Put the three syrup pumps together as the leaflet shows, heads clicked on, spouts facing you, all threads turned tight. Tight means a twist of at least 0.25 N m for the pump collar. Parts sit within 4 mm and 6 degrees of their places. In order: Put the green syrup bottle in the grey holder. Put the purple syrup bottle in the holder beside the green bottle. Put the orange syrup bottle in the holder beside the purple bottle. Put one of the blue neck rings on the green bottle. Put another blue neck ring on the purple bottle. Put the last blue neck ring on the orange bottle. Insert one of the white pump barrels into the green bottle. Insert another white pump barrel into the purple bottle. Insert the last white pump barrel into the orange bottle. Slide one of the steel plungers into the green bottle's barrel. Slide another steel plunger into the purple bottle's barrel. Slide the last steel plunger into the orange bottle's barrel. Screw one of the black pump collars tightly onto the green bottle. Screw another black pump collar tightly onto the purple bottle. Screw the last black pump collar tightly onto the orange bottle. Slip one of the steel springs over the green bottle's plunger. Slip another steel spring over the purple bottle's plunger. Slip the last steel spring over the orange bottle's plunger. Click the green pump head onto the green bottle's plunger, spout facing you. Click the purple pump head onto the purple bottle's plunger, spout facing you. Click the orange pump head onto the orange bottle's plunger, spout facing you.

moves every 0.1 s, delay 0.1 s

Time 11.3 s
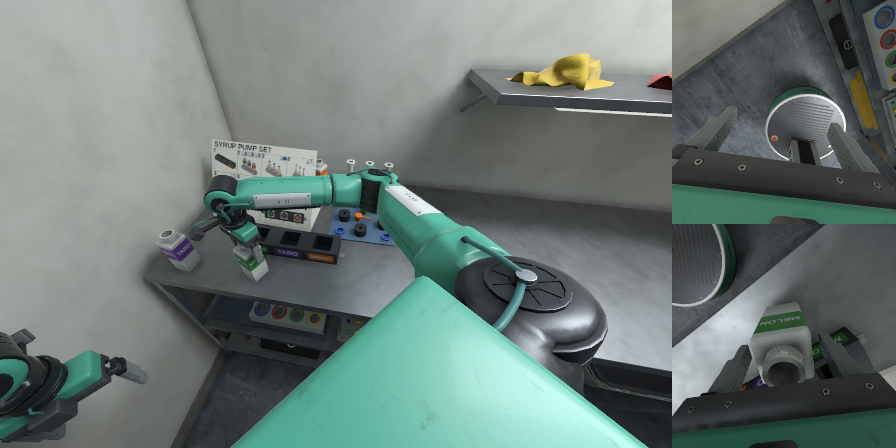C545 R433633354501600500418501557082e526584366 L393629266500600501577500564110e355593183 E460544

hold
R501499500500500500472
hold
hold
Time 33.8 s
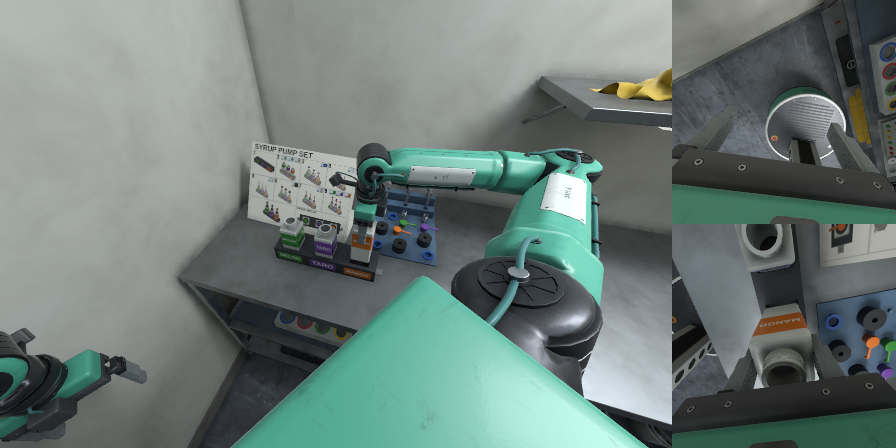C545 R518615359500600500528500596058e611561346 L393629267500600500577500564110e354593183 E460544

hold
hold
R500499500
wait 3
R500503499
R500507499
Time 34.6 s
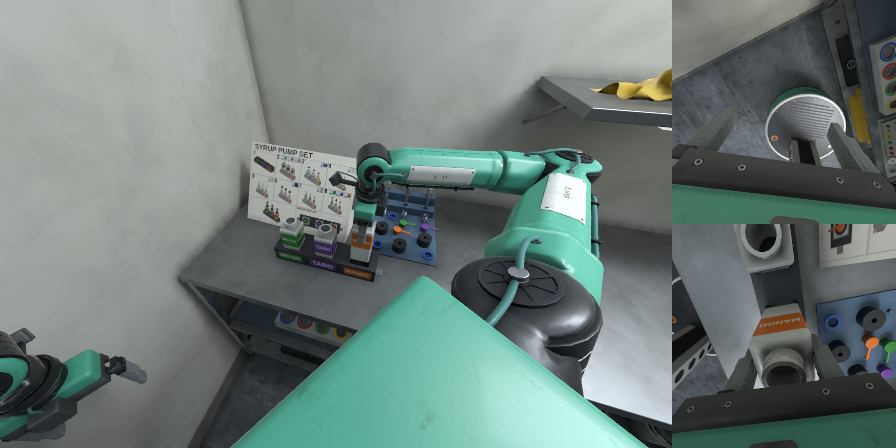C545 R518615359500600500528500596058e611561346 L393629267500600500577500564110e355593183 E460544

R500508499
R500508498e499498502
R500510498
R500512499
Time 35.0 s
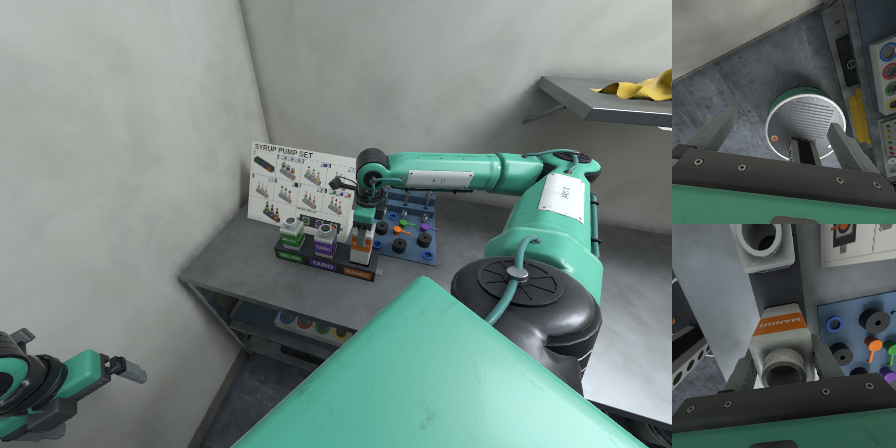C545 R518619359500600500528500596058e611561346 L393629267500600500577500564110e354593183 E460544

R501520499
R501526499
R500524499
R500515499
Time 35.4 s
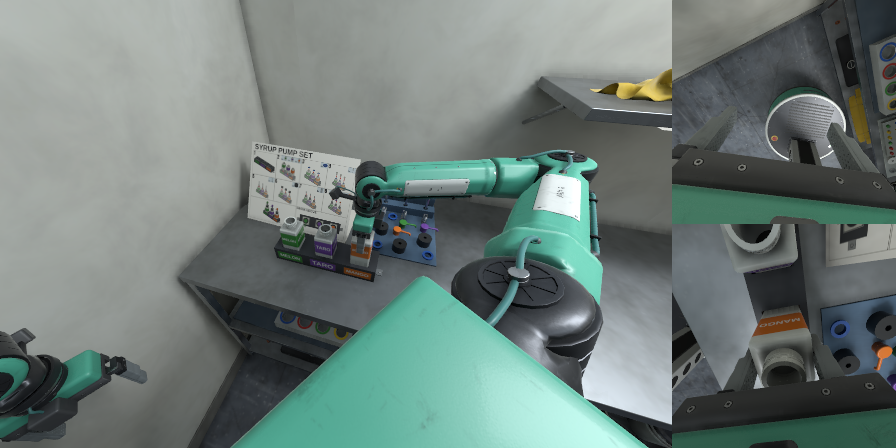C545 R518627359500600500528500596058e610562347 L393629267500600500577500564110e355593183 E460544

R500506499
hold
hold
hold
R500499499500500500524
